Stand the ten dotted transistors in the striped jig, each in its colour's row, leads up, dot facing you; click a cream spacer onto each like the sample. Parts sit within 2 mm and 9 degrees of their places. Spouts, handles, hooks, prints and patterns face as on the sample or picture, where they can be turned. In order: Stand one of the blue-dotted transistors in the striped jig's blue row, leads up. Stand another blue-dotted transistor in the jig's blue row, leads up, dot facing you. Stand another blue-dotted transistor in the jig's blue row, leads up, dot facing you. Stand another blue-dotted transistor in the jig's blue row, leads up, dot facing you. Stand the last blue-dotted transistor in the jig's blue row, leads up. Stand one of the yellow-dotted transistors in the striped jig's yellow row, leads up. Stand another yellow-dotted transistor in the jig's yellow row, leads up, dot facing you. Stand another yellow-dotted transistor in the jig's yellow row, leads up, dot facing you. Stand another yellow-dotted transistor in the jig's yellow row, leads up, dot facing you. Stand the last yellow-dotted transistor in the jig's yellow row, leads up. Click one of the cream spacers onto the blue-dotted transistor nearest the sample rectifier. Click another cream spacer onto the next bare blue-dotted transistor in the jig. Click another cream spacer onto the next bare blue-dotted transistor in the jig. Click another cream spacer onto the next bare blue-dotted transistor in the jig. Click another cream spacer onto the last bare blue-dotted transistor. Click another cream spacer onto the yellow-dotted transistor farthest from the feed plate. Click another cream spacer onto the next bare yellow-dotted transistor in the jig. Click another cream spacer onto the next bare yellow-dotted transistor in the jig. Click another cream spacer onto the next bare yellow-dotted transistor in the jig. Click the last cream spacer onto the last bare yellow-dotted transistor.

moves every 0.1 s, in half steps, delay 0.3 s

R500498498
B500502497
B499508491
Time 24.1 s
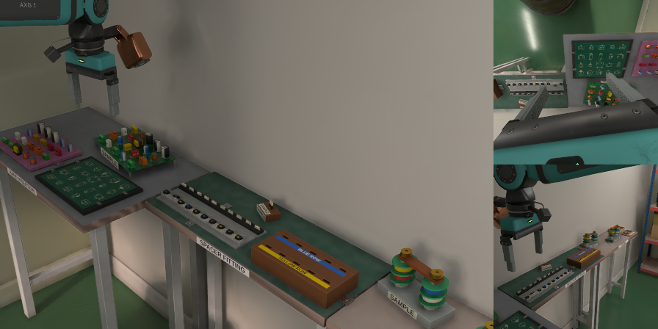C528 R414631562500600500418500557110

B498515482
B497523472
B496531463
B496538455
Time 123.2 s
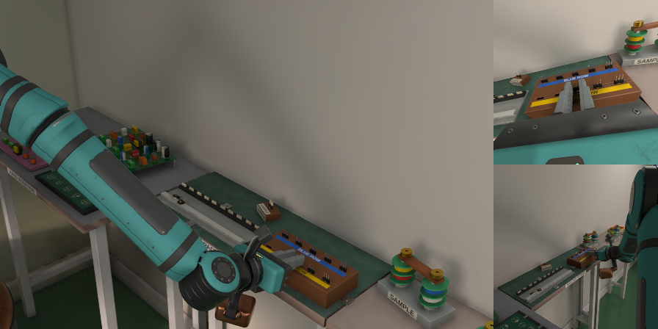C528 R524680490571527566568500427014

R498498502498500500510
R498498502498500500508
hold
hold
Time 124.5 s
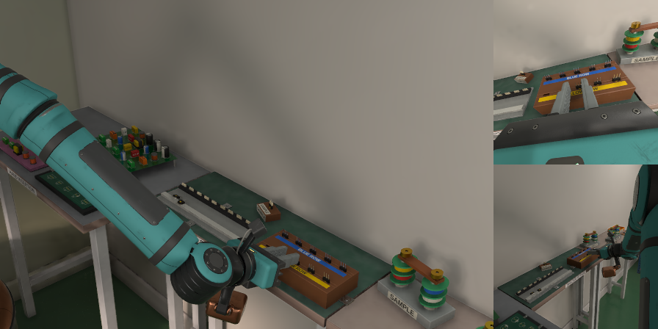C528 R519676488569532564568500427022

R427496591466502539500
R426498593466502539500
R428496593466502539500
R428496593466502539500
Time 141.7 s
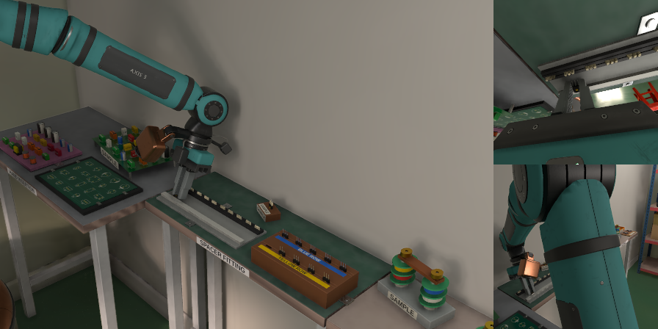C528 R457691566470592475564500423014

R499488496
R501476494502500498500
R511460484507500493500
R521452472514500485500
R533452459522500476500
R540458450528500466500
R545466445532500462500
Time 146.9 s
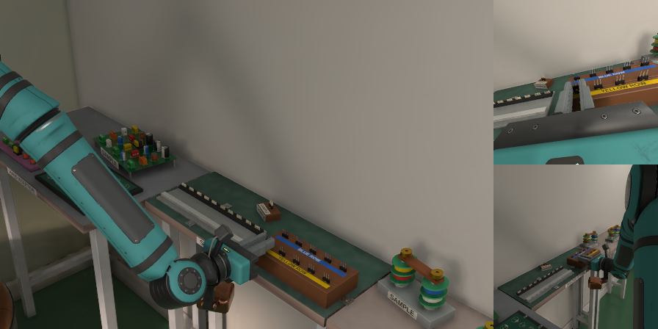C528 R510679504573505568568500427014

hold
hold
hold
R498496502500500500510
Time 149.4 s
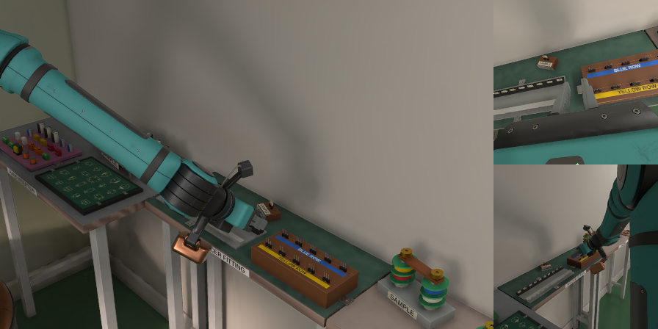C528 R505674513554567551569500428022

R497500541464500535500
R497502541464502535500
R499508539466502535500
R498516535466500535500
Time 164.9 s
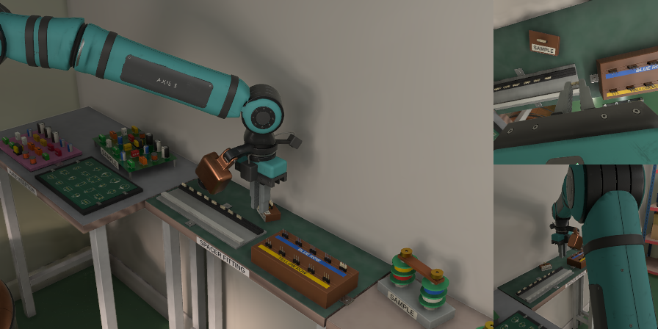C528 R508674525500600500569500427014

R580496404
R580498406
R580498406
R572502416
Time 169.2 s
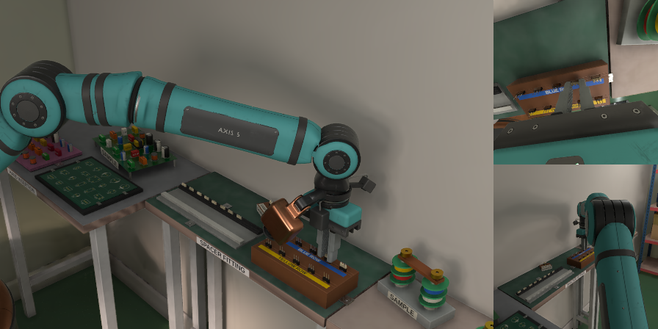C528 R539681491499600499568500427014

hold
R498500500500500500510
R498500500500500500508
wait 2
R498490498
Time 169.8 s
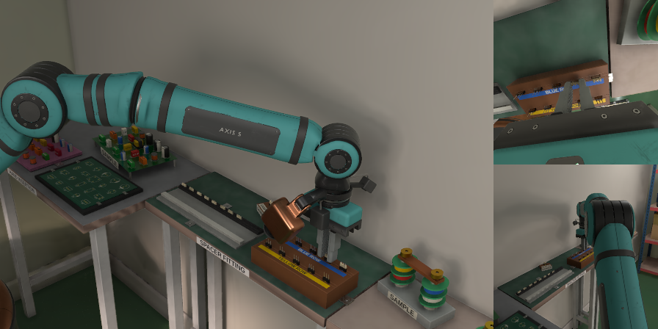C528 R539681491499600499568500427018

R498480498
R494462503
R488442510
R473440529
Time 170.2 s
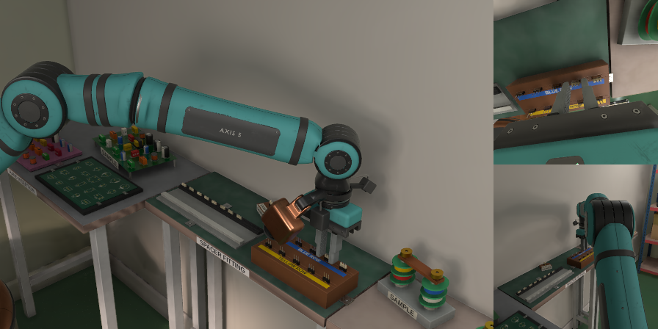C528 R539681491499600499568500427022

R451454554
R433472575
R421486588
R415492593
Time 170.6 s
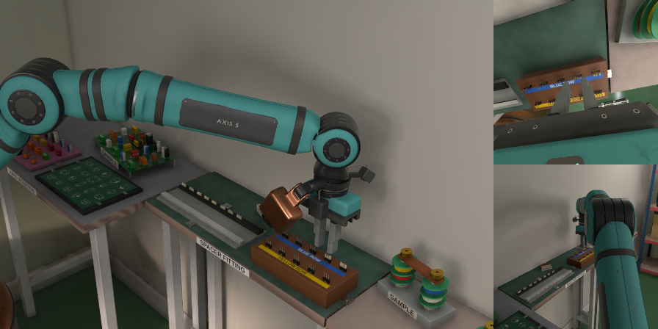C528 R537674492499600499568500427022

R415496593
R413498593
R413498593502500500500
R413498593
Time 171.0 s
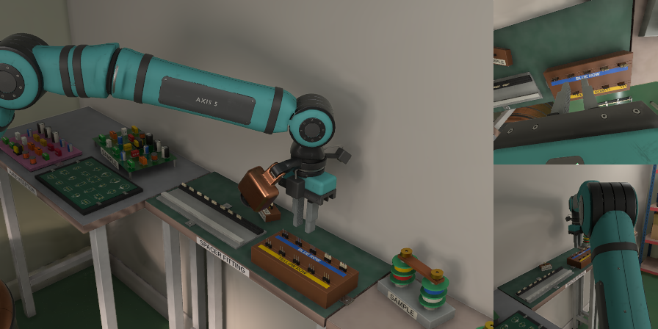C528 R526671505499600499568500427022

R415500593
R415508593
R417520591
R425534581502500500500
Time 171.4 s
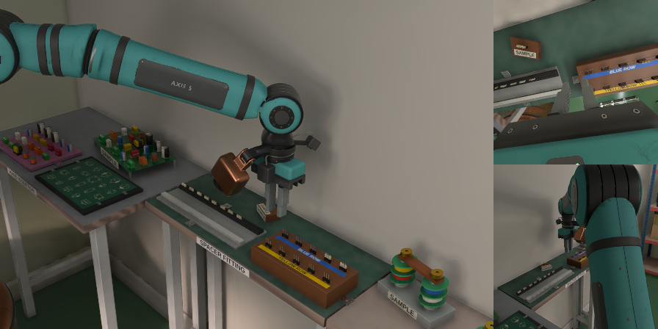C528 R513671520499600499568500427022

R439546564
R457548544
R474542525
R486530513
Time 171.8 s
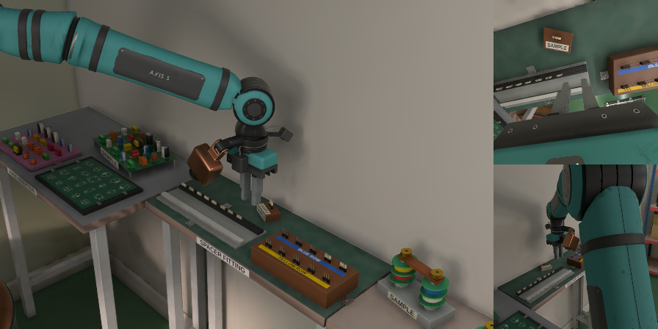C528 R500674534500600499568500427022

hold
hold
hold
hold
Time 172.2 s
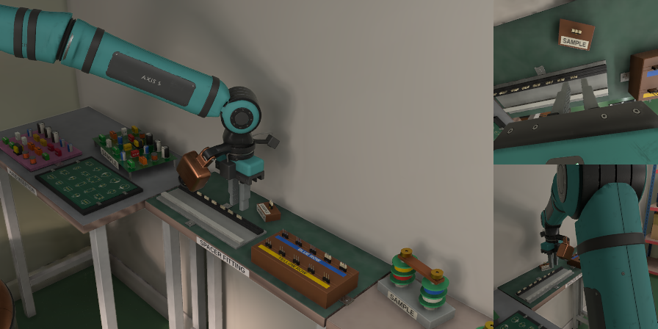C528 R495682540500600500568500427022

hold
hold
R500498498500500498500
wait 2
R498496498
hold
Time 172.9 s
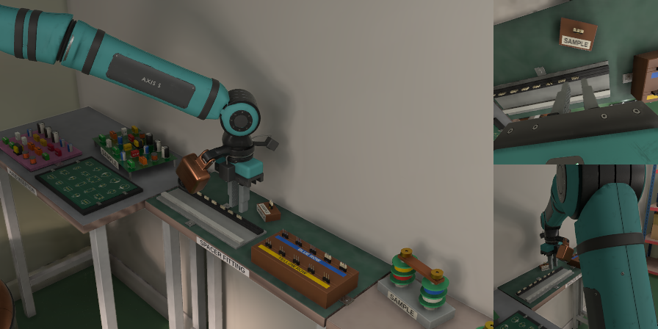C528 R494683540500600500568500427022

hold
R498510498
R498524498
R498532498
R498530498
R498522500
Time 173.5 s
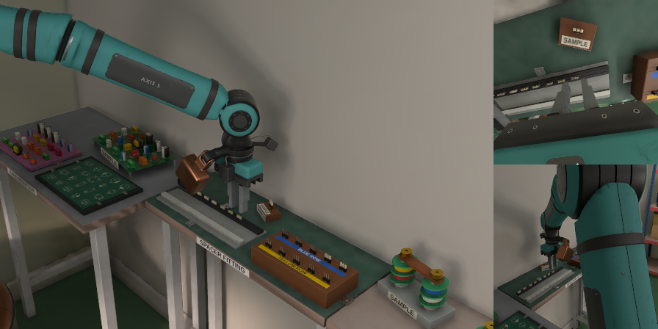C528 R494683540500600500568499427022

R498514500
R498508500
hold
hold
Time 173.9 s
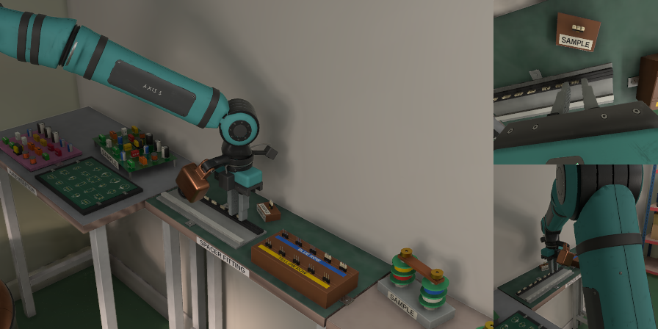C528 R494688540500600500568500427022

R500496498500500500486
hold
hold
hold
hold
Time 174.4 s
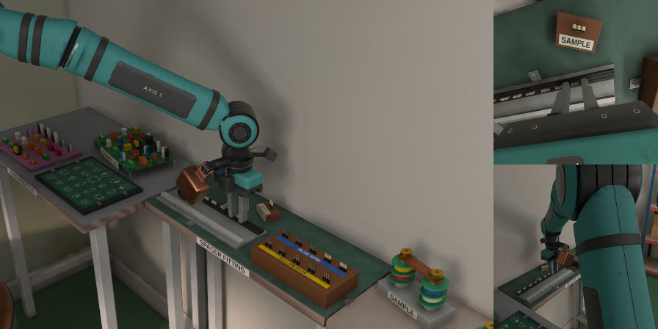C528 R494689540500600500568499427022

hold
R498498500
hold
hold
hold
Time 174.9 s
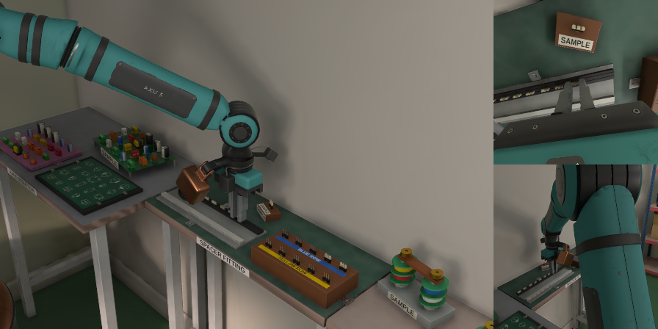C528 R494689540500600500568499427014

R498486498
R499474496
R506450489
R516434479
R534428461
R549432444
R562448428
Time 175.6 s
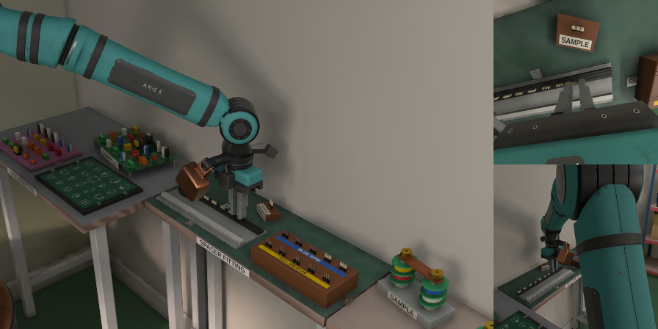C528 R495686540500600500568499427014

R568464418
R572478414
R575488411500500500500
R575494413
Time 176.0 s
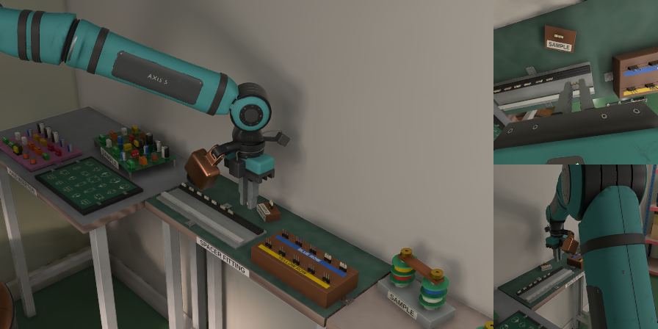C528 R501676532500600500568500427014

R577498411
R575498413
R575498413
R569502420
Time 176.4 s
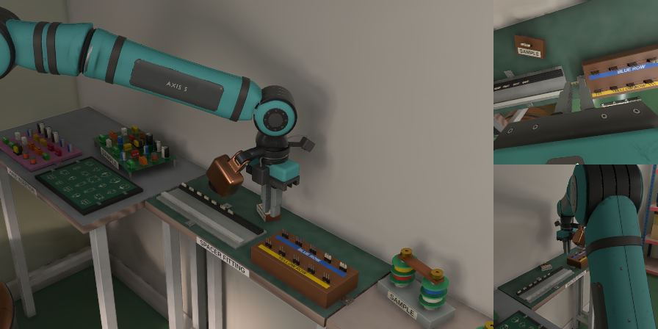C528 R514673518500600500568500427014

R560508428
R543512447
R528514464
hold
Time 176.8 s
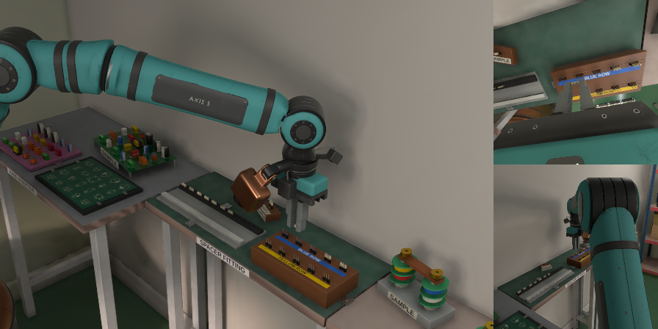C528 R526674505499600500568500427014

R505504493
hold
hold
hold
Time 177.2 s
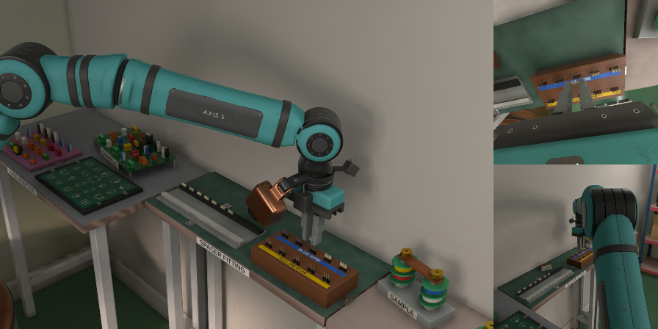C528 R532676498500600500568500427014

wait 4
R498496502
hold
hold
R498500502
R498504502
R498508502
R498508500500498500500
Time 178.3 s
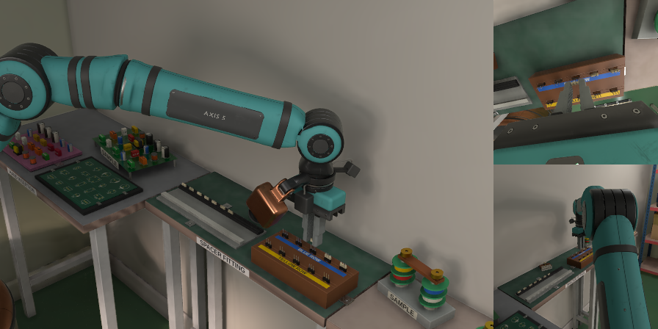C528 R532676498500600500568500427014

R498506498
R495504497
R495504497
R498504500
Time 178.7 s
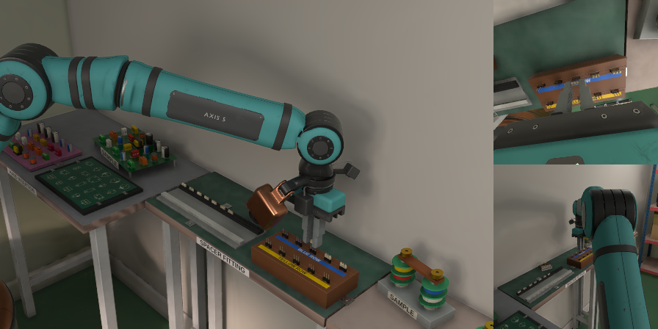C528 R532677498500600500568500427014

R500506502
R503506504
R501508504
R501510504
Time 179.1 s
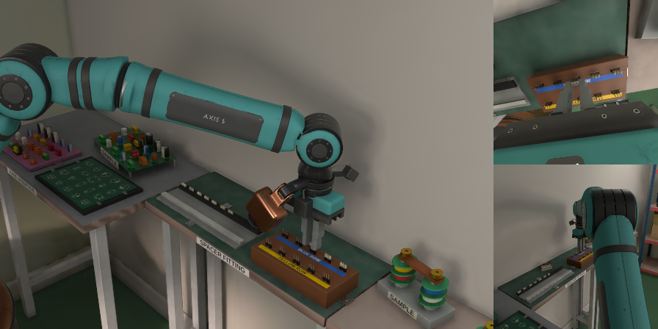C528 R532679498500600500569500427014

R500512502
R498514502
hold
hold
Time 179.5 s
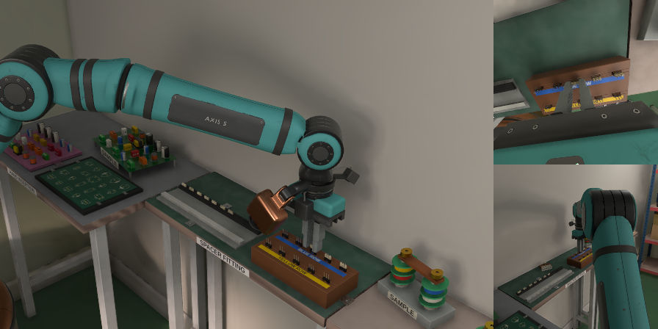C528 R532680498500600500569500427014

hold
R498500500498500502500
R496494501497500505500
hold
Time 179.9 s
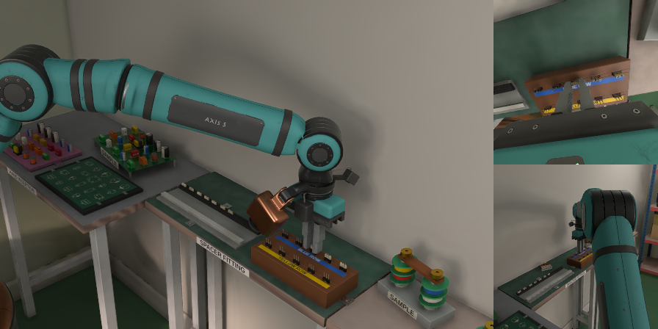C528 R532681498500600500569499427014

R496498501
R498500500
hold
hold
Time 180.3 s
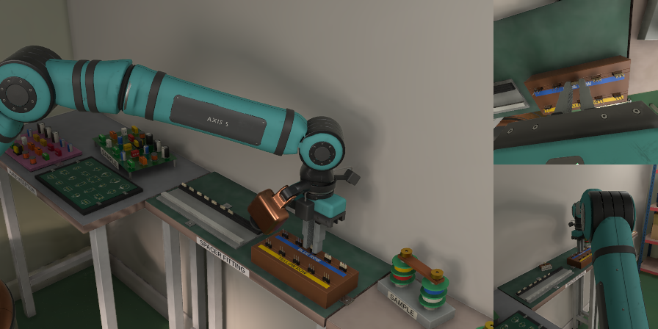C528 R532681498498600498569500427014

hold
hold
R496500501500500500510
R496500501500500500508
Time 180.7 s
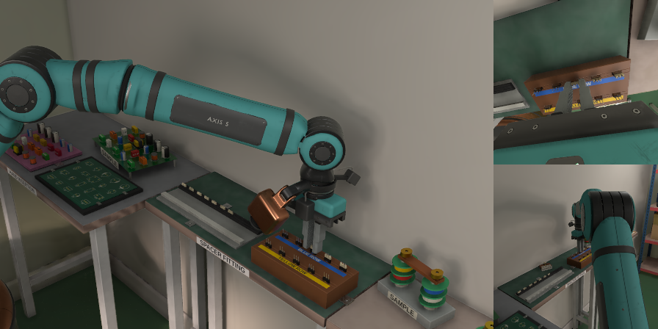C528 R532681498498600498569500427014

hold
R498496500
R498492500
R500482500
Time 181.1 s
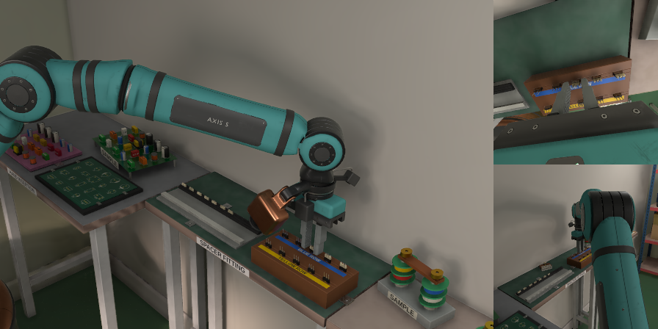C528 R532681498498600498569500427022

R495468505
R484452515
R467450532
R445462557
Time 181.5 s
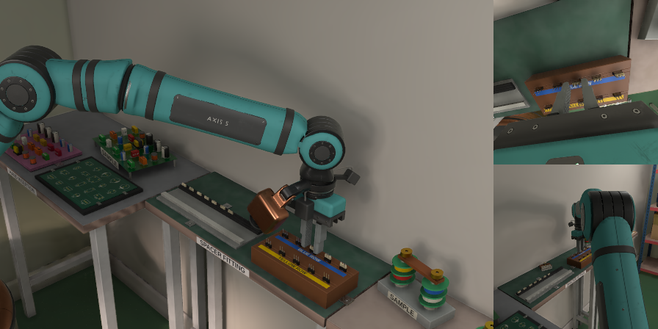C528 R532680498498600498569500427022

R429476576
R419488588502500500500
R413494593
R411496594
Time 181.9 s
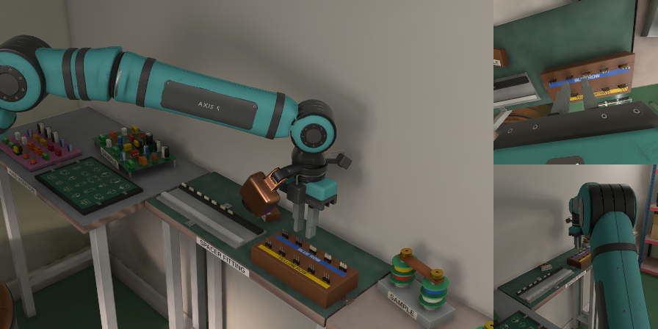C528 R527674504498600498569500427022

R412498596
R412498596500502500500
R412498596
R411498594
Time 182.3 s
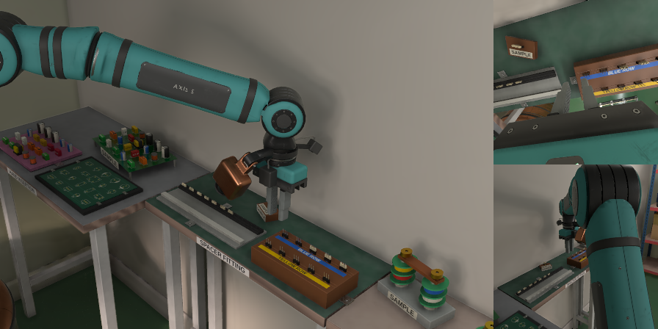C528 R513673519499600499569500427022

R411500594502500500500
R411504594
R411506594
R412510596502500500500
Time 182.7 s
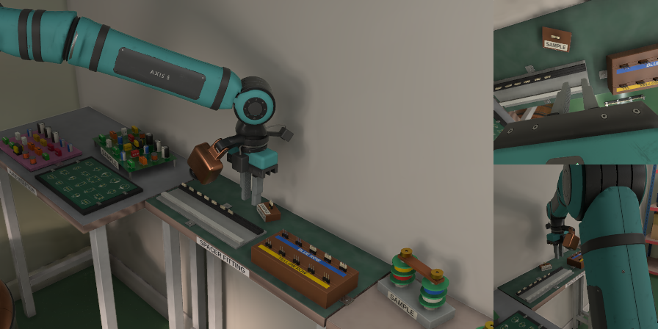C528 R500673534499600498568499427022

R411514594
R411516594
R417522589502500500500
R427526577
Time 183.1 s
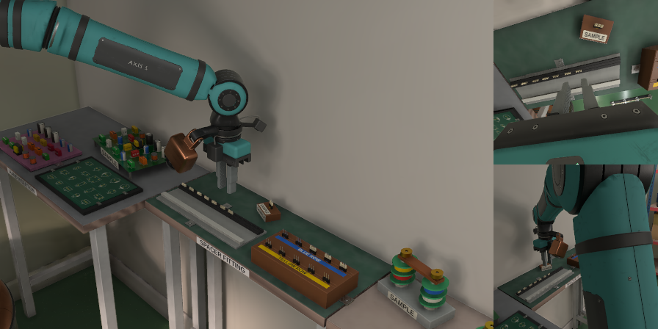C528 R486675549500600499568499427022

R442528560
R459526540
R476520523
R488514512
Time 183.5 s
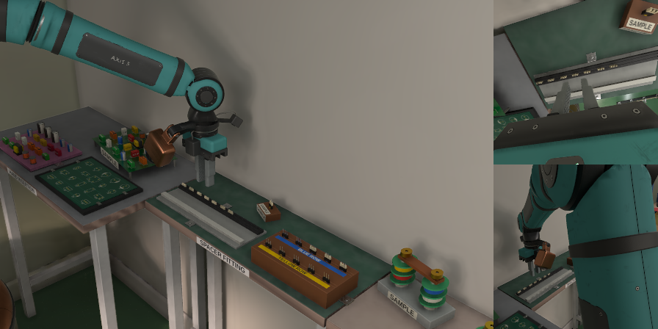C528 R473679563500600499568499427022

hold
R496500501
hold
hold
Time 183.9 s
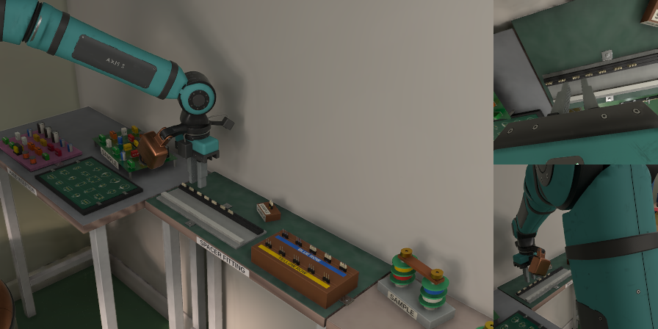C528 R469682567500600500568500427022

hold
hold
hold
R499496496
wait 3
R500512498500500498497
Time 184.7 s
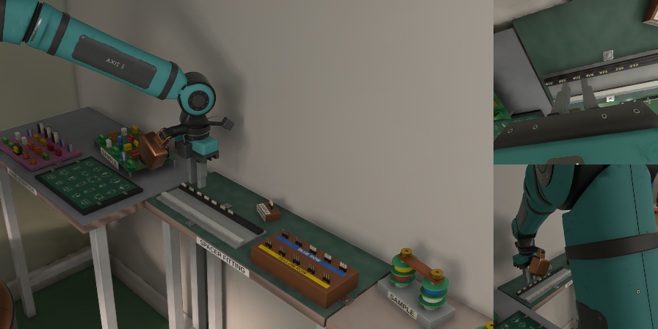C528 R469682567500600500568500427022

R500526498
R500534498
R498532498
R498524498502502500500
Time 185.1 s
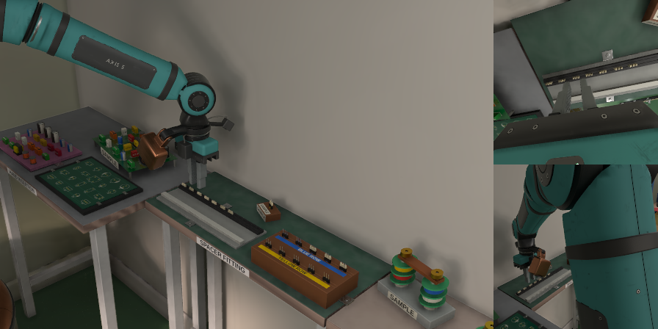C528 R469683567500600500568500427019

R498514498
hold
R498502500500500500500
hold
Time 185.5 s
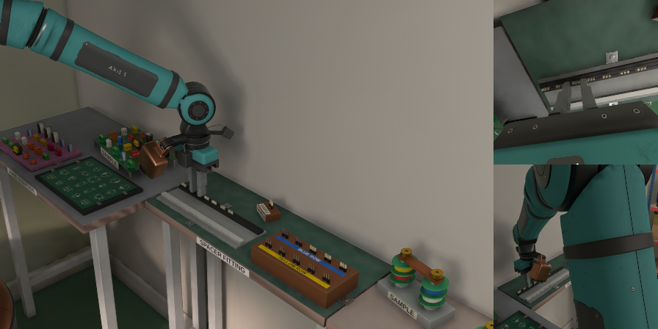C528 R469689567500600500568500426019

R498498498500500500489
hold
R500496498
hold
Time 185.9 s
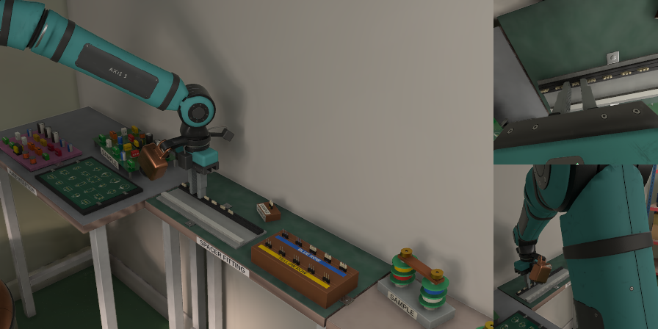C528 R469689567500600500568500426019

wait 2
R500486498
R501474496
R513456483
R526446467
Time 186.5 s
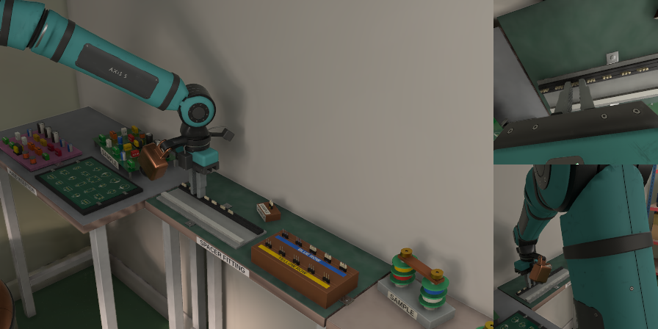C528 R469689567500600500567500426014

R545444445
R562448428
R572458414
R579464410
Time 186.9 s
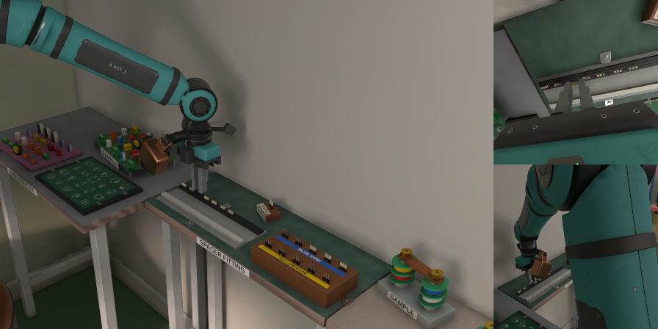C528 R471684565500600500567500426014

R580472406
R582478406500498498500
R582482406
R582486406
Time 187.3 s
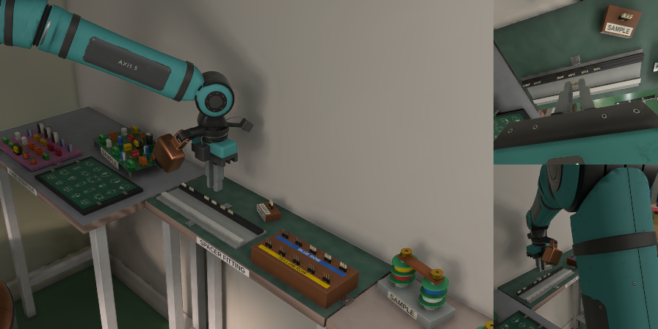C528 R482677553500600501567500426014

R582488404
R582492404
R582494404
R582496404
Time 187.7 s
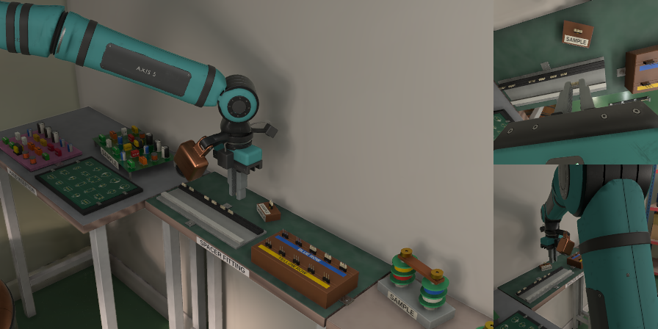C528 R495674538500600501568500427014

R582496406
R580498406
R574502415
R562508428
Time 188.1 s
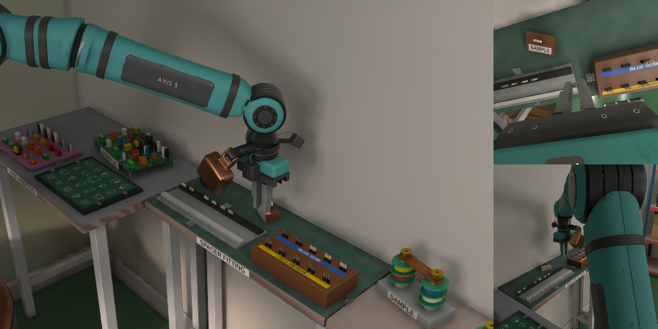C528 R509673523500600501568500427014

R545512447
R528512464
R515510481
hold
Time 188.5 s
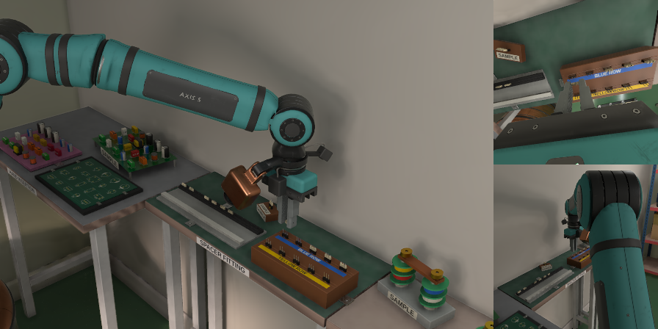C528 R521674509500600501568500427014

R502500498
hold
hold
hold
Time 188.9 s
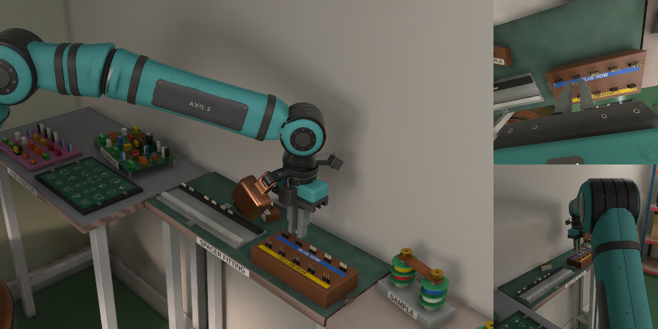C528 R525676504501600500568500427014

hold
R498498502
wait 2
R498500502
R498504502
R499508504
R498508502
R498506502500498500500
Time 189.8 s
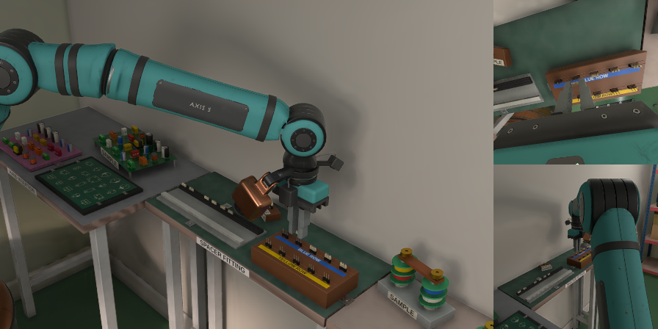C528 R525676505501600500568500427014

R498504498
R495504497
hold
R500506500
